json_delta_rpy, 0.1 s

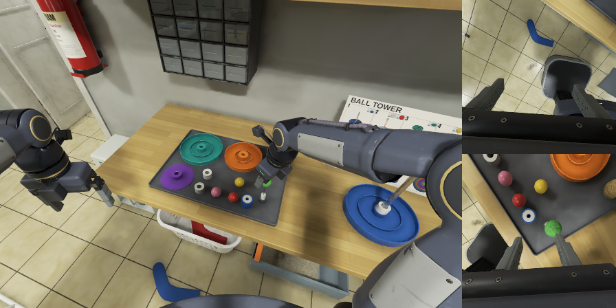R 456 -108 181, 22 13 -97, 69 -72 5, 52. L 327 354 250, 0 0 -100, 9 -100 0, 110. Base. Head 0 45. Camera 53 0 691, 71 0 -71, 0 -100 0

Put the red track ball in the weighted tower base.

{"right": {"position": {"x": 4.1, "y": 16.8, "z": -13.5}, "rotation": {"roll": 0.4, "pitch": 1.4, "yaw": 3.0}}}
